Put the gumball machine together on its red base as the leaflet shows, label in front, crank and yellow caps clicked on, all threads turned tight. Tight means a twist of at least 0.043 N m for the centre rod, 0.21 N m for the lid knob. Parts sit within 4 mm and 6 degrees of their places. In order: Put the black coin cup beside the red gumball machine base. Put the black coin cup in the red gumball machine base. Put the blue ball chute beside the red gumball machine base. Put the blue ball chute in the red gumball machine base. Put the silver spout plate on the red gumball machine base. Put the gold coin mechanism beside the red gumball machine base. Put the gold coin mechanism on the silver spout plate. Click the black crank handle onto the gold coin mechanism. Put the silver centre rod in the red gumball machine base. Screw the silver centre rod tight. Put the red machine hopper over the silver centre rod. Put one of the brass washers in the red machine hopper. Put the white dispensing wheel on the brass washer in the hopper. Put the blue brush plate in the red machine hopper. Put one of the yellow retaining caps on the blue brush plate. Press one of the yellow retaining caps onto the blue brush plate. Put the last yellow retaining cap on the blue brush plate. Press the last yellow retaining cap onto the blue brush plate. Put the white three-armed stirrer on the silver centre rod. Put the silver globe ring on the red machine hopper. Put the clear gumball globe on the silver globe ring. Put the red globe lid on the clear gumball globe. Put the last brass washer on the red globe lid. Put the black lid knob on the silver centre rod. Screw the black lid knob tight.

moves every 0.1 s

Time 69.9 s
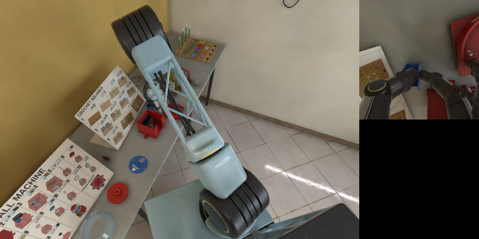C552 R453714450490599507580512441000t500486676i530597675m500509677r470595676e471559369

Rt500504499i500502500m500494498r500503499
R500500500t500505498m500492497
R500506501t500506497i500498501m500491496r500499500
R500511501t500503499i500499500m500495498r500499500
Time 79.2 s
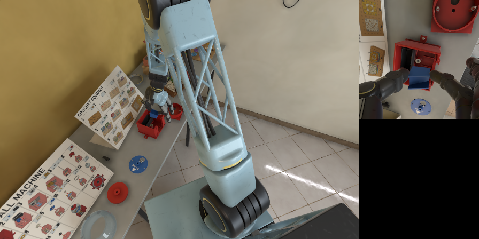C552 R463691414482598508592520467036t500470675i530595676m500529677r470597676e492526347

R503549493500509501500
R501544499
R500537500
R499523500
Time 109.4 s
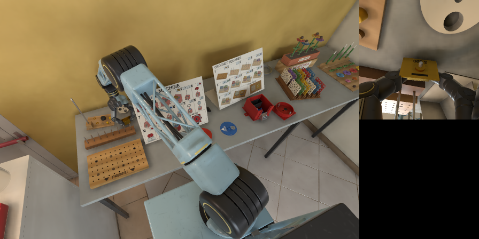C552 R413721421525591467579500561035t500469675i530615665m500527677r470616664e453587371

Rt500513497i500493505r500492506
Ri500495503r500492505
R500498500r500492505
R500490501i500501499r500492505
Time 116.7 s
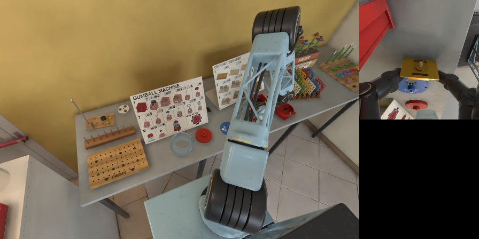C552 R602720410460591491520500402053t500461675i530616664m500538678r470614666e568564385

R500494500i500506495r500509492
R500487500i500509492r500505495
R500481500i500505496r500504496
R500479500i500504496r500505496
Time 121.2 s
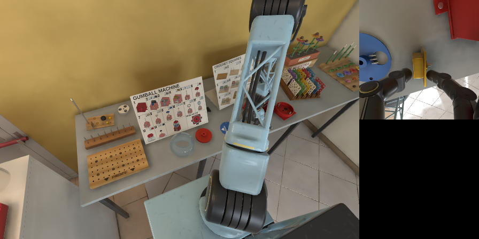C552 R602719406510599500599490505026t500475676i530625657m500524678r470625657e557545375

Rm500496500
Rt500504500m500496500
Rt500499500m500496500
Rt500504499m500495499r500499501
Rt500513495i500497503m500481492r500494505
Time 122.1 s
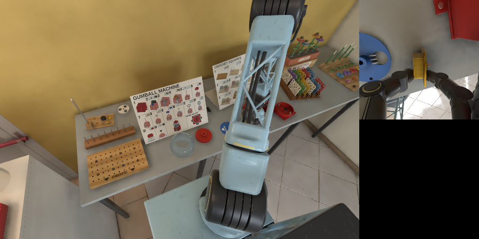C552 R602719406510599500599490505015t500480675i530613666m500518677r470615665e557545375

R500498500t500523490i500493505r500492506
R500490500r500492505
R499480500500502500500r500492505
R499468501500510500500
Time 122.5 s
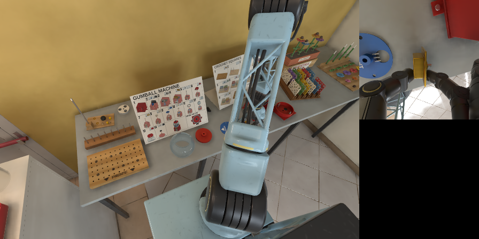C552 R602714406510599500599490502015t500480675i530606671m500518677r470605671e555543373

R500459502500519501500i500502499r500494504e476478484
R504452507500529501500
R510449511500535501500
R517453521500538501500r500500499
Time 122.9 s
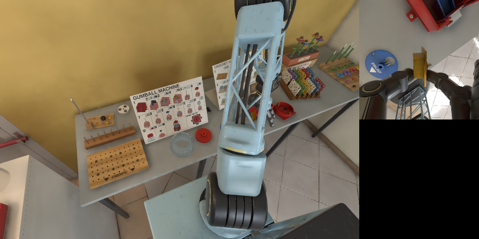C552 R604695409508600497592492461015t500480675i530608670m500518677r470601674e544535368

R526461529499538500500
R535478535499538500500r500501499
R538494538499537499500r500496502
R536508534499534499500
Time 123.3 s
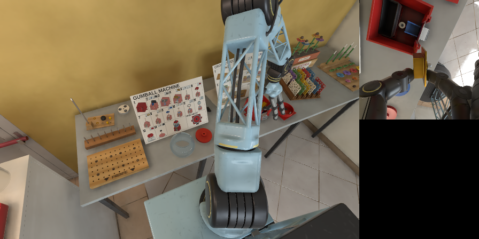C552 R618687423505600492559491420015t500480675i530608670m500518677r470599674e540543376

R531514529499530499500
R525516522499524499500
R519513517500518499500
R510508509500510499500r500498500
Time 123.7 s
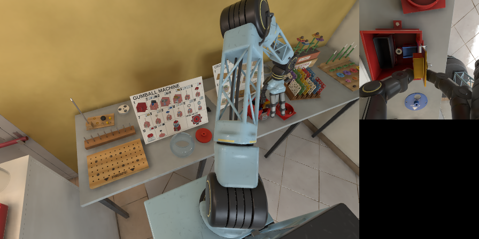C552 R627693432503599489530489405015t500480675i530608670m500518677r470597676e544558387

R504502503501504499500
hold
hold
R499502498496498495500
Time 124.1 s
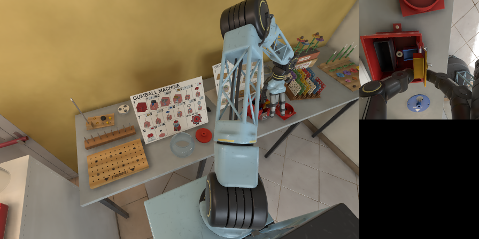C552 R628693432504599489529489405015t500480675i530608670m500518677r470595676e545559388

R498503496492496492500
R496505498493497494500
R499504499497499497500
R502504499
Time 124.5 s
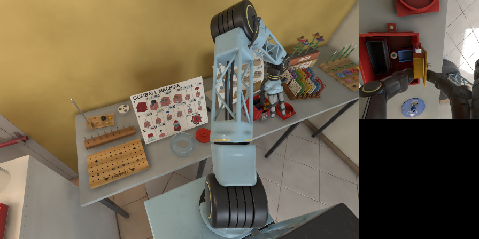C552 R627695431511598482531480407015t500480675i530608670m500518677r470595676e538564391

R500502500
R499501501
hold
hold
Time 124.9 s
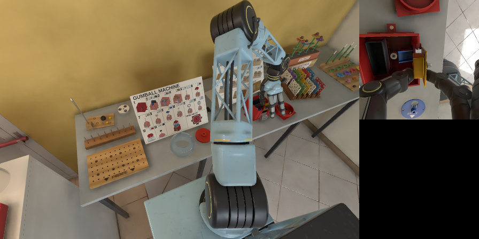C552 R628696431511598482531479407015t500480675i530608670m500518677r470595676e539564391

hold
hold
R500500500
hold
hold
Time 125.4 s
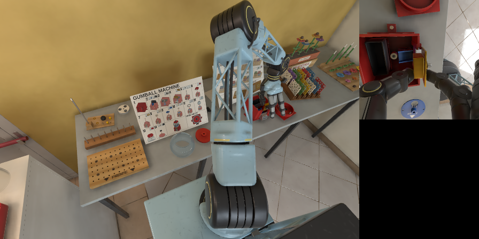C552 R628696431511598482531479407015t500480675i530608670m500518677r470595676e539564391

R499498499505500502500
R499497499510500503500
R500497499508500502500
R500498501504500501500
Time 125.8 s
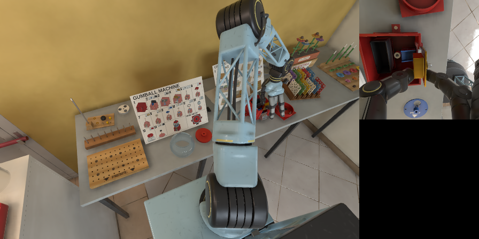C552 R627695431509599491531489406015t500480675i530608670m500518677r470595676e542559388

R497500504
hold
R500500500
R500502500
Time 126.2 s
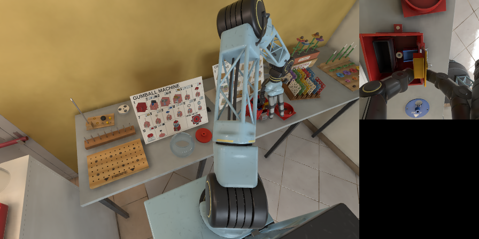C552 R627696432508599492531490406015t500480675i530608670m500518677r470595676e542559388

R500503500
R500503500
hold
hold
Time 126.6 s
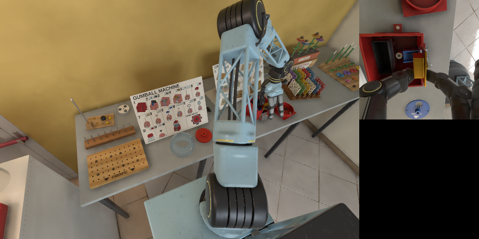C552 R627697432508599492531490406015t500480675i530608670m500518677r470595676e543560388

hold
R500508500
R500516500
R500519500
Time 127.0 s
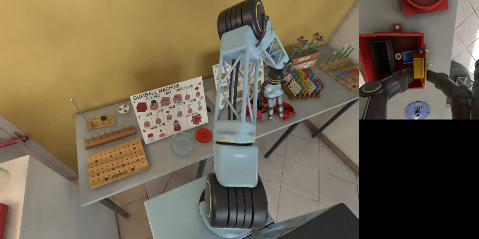C552 R627700432508599492531489406015t500480675i530608670m500518677r470595676e543561389

R500515500
R500511500
R500508500
R500504500
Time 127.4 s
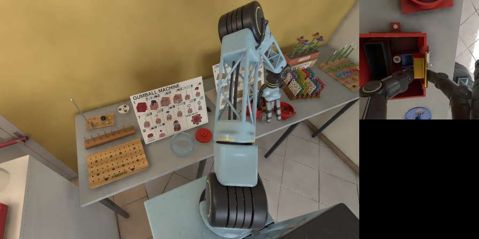C552 R627706432508599492531490406015t500480675i530608670m500519677r470595676e545564391

hold
hold
Rt500517493m500473488
R500498500t500506498m500490497
R500495500t500499500m500500501
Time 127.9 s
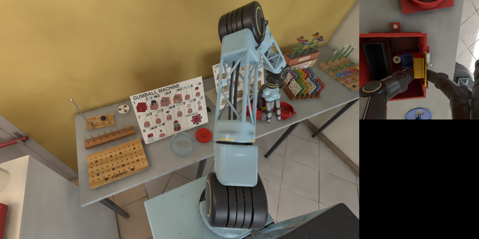C552 R627706432508599492531490406017t500480675i530608670m500519678r470595676e545564391

R500491500m500501500
R500486500
R500482500t500499500m500500499
R500478500t500497500i500501499m500502499r500502499
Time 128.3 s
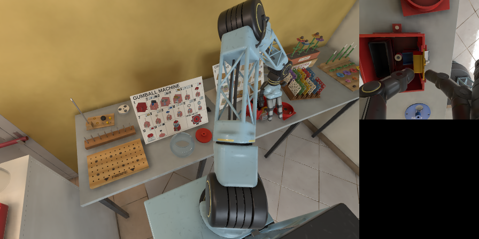C552 R627700432508599492531490406019t500479675i530608670m500520678r470595676e543562389

R500477500t500495500i500505496m500504500r500510495
R500484499t500495500i500510493m500504500r500519489
Ri500512491r500520488
Ri500511491r500517489
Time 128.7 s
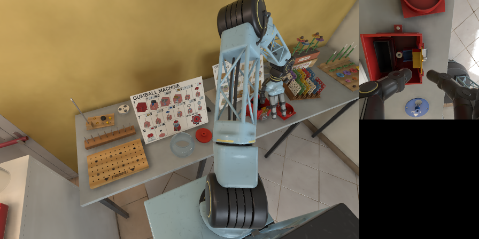C552 R627695432508599492531490406028t500474675i530618663m500524678r470614665e542558387

Rt500498500i500507494m500501500r500512491
R497499500t500497500i500505496m500503500r500507494
R486496501t500494500m500506500r500504496
R471492501t500491500m500509500
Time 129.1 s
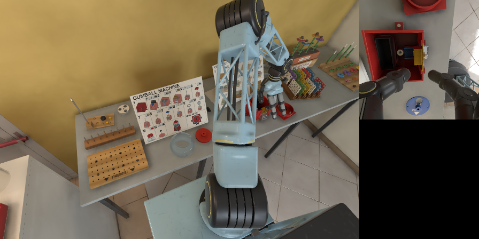C552 R623694432508599492531490406036t500470675i530624658m500528678r470623658e540557386

R455493500t500490500m500509500
R445497499500499501500i500502498
R439503500501498502500i500502498r500501500
R437507499501497503500
